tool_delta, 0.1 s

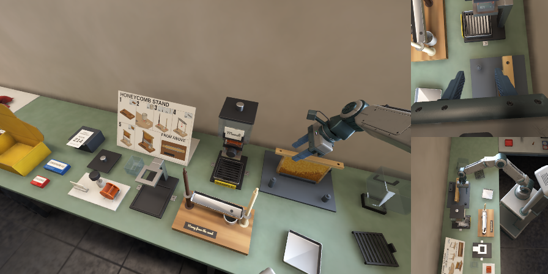R 334 554 447, -44 89 14, 30 0 95, 55. Base. Head 60 47. Camera 1617, 0 73 68, 100 0 0

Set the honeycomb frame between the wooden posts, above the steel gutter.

R461538486499504500500 B500500500 E500500
